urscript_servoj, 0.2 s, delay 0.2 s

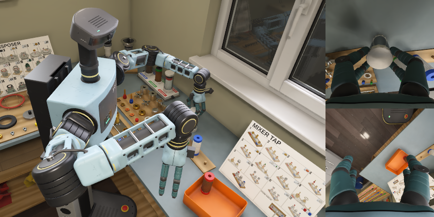R joints 147 59 -123 110 -59 99 135, 401 -266 402, 0 0 -100, 0 100 0, 112, tips 19 -66 131, 19 66 131, -19 66 131, -19 -66 131. L joints 49 70 -54 97 77 -88 148, 461 390 135, 0 0 -100, 57 -82 0, 41, tips 19 28 130, 19 -29 131, -19 -29 131, -19 29 131. Torso joints 719. Base. Camera 412 -782 1061, -9 77 -63, 98 17 8
servoj([2.5697, 1.0380, -2.1426, 1.9213, -1.0288, 1.7208, 2.3537]) # right
rq_move(0) # right
set_thumb([0.019, -0.066, 0.131]) # right
set_index([0.019, 0.066, 0.131]) # right
set_middle([-0.019, 0.066, 0.131]) # right
set_ring([-0.019, -0.066, 0.131]) # right
servoj([0.8509, 1.2196, -0.9450, 1.6997, 1.3355, -1.5347, 2.5849]) # left
rq_move(162) # left
set_thumb([0.019, 0.028, 0.130]) # left
set_index([0.019, -0.029, 0.131]) # left
set_middle([-0.019, -0.029, 0.131]) # left
set_ring([-0.019, 0.029, 0.131]) # left
set_torso([0.719])
set_base([0.000, 0.000, 0.0000])

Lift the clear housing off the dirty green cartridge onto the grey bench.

servoj([2.5692, 1.0371, -2.1426, 1.9205, -1.0287, 1.7207, 2.3535]) # right
servoj([0.8514, 1.2210, -0.9441, 1.6990, 1.3361, -1.5354, 2.5832]) # left
rq_move(190) # left
set_thumb([0.019, 0.029, 0.130]) # left
set_index([0.019, -0.030, 0.131]) # left
set_middle([-0.019, -0.030, 0.131]) # left
